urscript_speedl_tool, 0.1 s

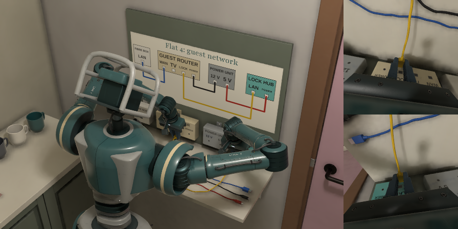R 252 1203 1438, 17 95 26, -86 1 51, 15. L -5 1202 1594, 16 95 26, -85 0 53, 15. Base. Camera 1284, -1 56 83, 100 2 0

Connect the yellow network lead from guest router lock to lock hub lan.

speedl(in_tool([-0.008, -0.014, -0.005, 0.00, 0.00, 0.00]), a=5) # right
rq_move(255) # right
speedl(in_tool([-0.015, 0.008, 0.008, 0.00, 0.00, 0.00]), a=5) # left
rq_move(255) # left
set_base([0.000, 0.000, 0.00])
